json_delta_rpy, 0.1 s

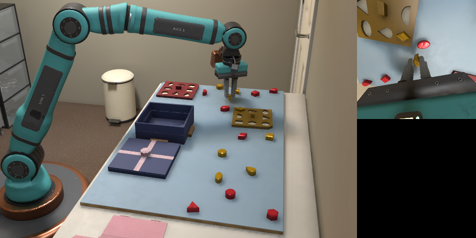R 798 342 66, -1 0 -100, -82 -58 0, 16. Base. Camera 1130 -1038 695, -32 83 -46, 93 36 -1

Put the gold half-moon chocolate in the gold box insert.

{"arm": {"position": {"x": 13.1, "y": -17.0, "z": 0.6}, "rotation": {"roll": 0.1, "pitch": 0.1, "yaw": -4.8}, "grip": 0.12}}
